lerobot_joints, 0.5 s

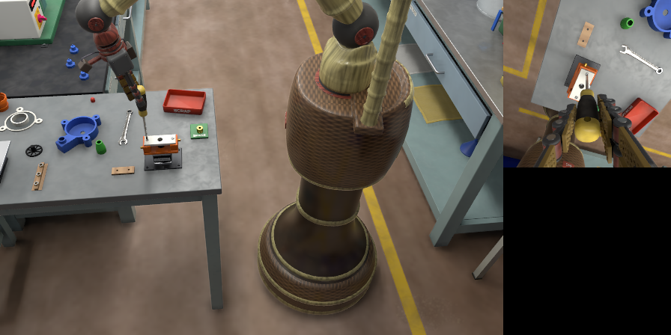R joints -21 37 5 81 -5 69 166, 628 203 1121, -17 -15 -97, 61 -80 2, 31. Torso joints 338. Base. Camera 232 1213 1974, 5 -67 -74, -100 -9 2
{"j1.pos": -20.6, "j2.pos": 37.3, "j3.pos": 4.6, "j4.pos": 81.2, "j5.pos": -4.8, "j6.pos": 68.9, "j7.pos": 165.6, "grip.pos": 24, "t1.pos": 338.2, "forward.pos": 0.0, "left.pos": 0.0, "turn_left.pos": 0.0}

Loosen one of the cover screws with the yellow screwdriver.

{"j1.pos": -18.6, "j2.pos": 27.0, "j3.pos": 8.6, "j4.pos": 93.2, "j5.pos": -0.5, "j6.pos": 48.5, "j7.pos": 164.4, "grip.pos": 0, "t1.pos": 337.9, "forward.pos": 0.1, "left.pos": -0.1, "turn_left.pos": 0.0}
